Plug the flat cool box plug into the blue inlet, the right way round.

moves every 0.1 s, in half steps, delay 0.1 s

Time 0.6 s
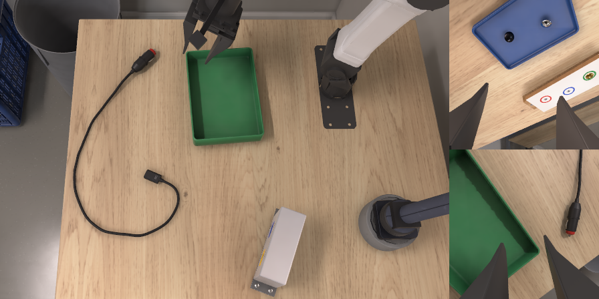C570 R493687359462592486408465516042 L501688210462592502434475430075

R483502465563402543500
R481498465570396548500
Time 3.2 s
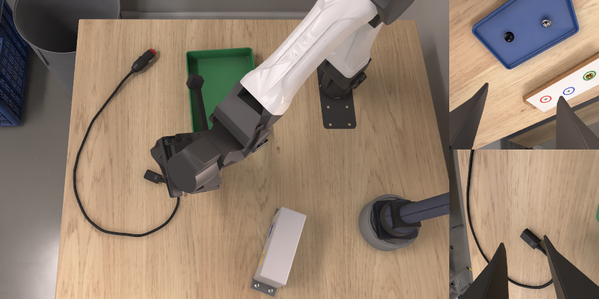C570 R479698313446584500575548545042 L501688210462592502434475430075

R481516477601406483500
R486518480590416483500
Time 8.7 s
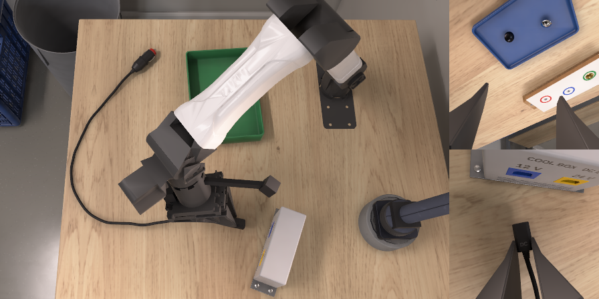C570 R515704284533588465486468406017 L501688210462592502434475430075

R539490493541552427500
R531488494532540443500
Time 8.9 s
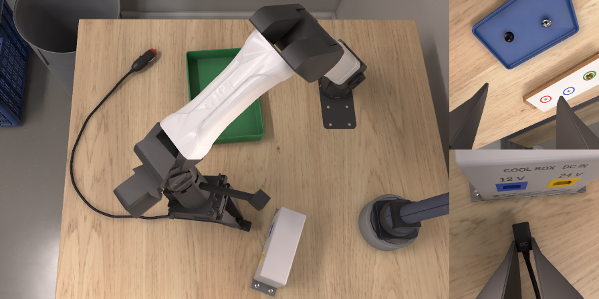C570 R518705284545584469469482407017 L501688210462592502434475430075

R521488494523528459500
hold
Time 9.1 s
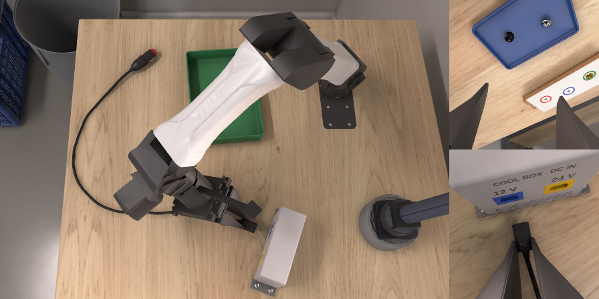C570 R520705284552580471460493409017 L501688210462592502434475430075

hold
hold
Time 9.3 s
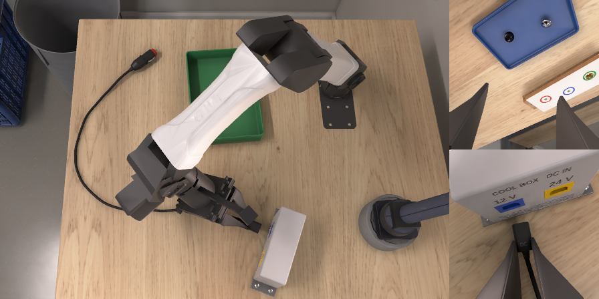C570 R521704284555578472457498410017 L501688210462592502434475430075

R498488488491512496500
R497482482482514503500
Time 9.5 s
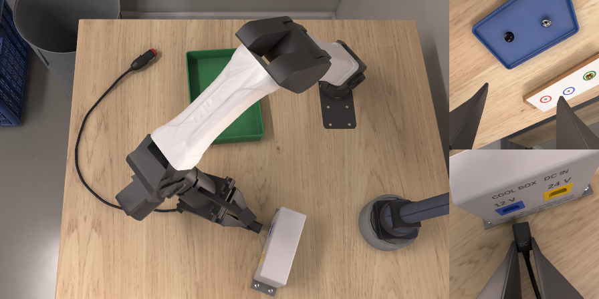C570 R521703284556578472456499410017 L501688210462592502434475430075

R503482483483510505500
R510480486
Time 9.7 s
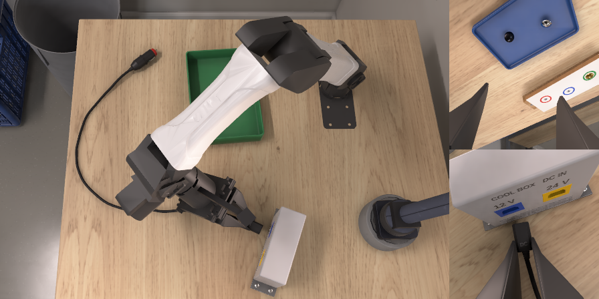C570 R522704283556577469454498411017 L501688210462592502434475430075

R508474486487504507500
R506474487
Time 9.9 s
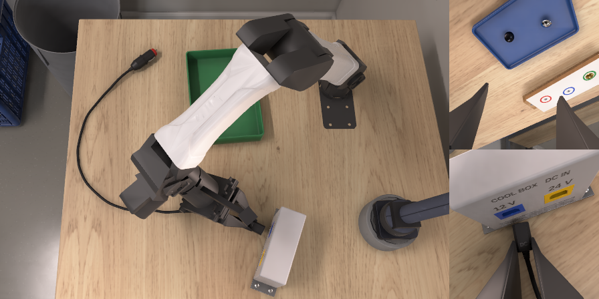C570 R523704283555577468454496411017 L501688210462592502434475430075

R506480491
hold
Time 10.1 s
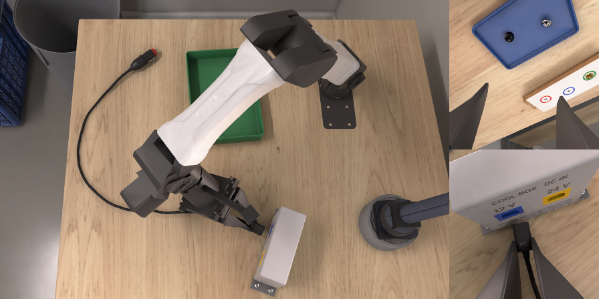C570 R523703282554577467454494412017 L501688210462592502434475430075

hold
hold
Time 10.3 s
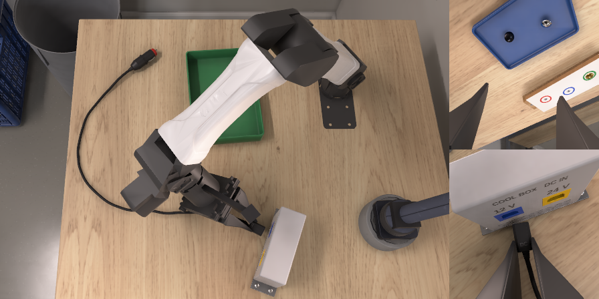C570 R523703282554577467454494412017 L501688210462592502434475430075

R514476497496502499500
R522472500497500496500
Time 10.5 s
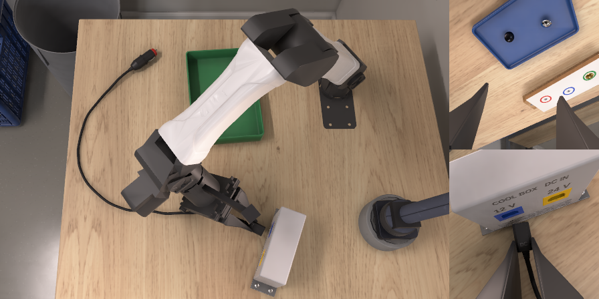C570 R523703283554577467454494412017 L501688210462592502434475430075

R527468501
R529468501
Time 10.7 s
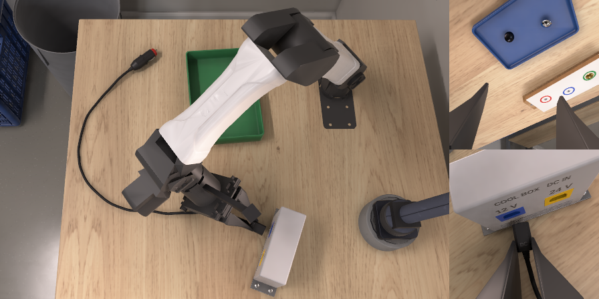C570 R524703283554577467454494411017 L501688210462592502434475430075

R528470499497498496500
R528474497
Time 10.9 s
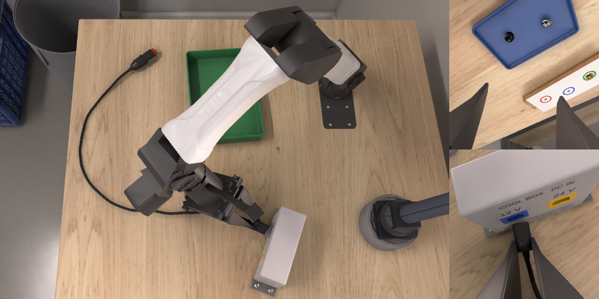C570 R525702283554577467455494411017 L501688210462592502434475430075

R524480498
R524482499499500494500
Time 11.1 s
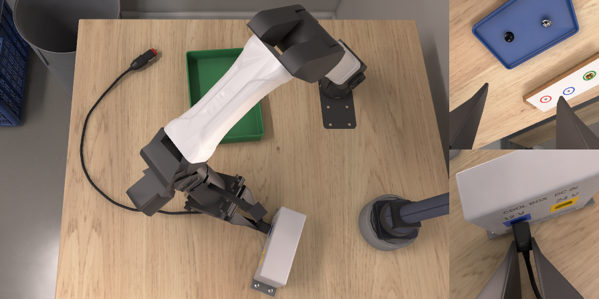C570 R526702283555577467455494411017 L501688210462592502434475430075

R523484504501500494500
R523484504
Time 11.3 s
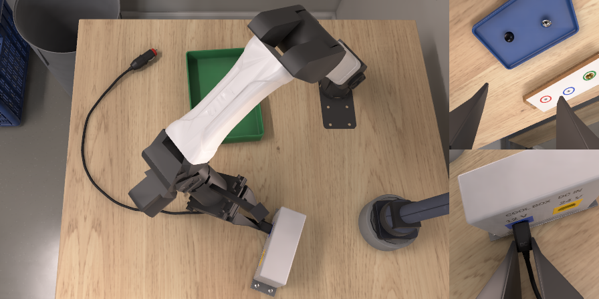C570 R526702283555577468455495411017 L501688210462592502434475430075

R524486508501500494500
R526488509502500491500
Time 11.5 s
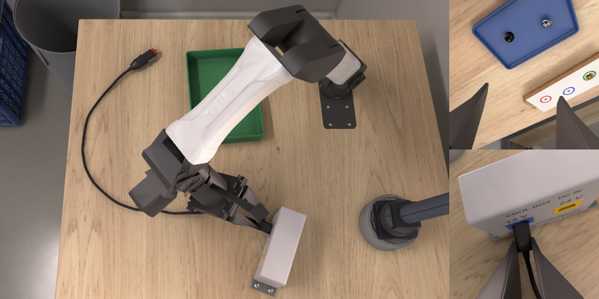C570 R526702283555577467455495411017 L501688210462592502434475430075

hold
hold
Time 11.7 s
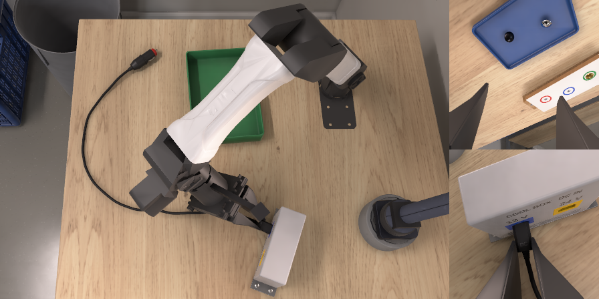C570 R527702283555576467455494411017 L501688210462592502434475430075

R525490501507490497500
R528488495510480500500
R542470488511472502500
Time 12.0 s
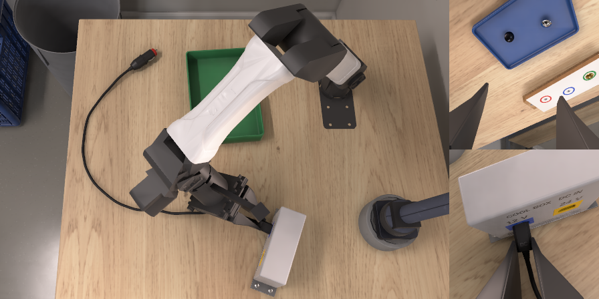C570 R527702283555577468455494411017 L501688210462592502434475430075

R560450483509468502500
R585442478505476485500
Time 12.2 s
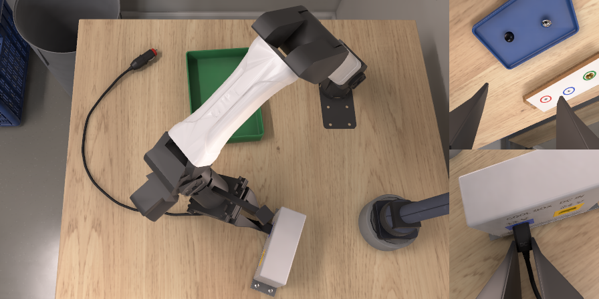C570 R527702282552581474463494407017 L501688210462592502434475430075

R612436477501488463500
R630428477500496447500
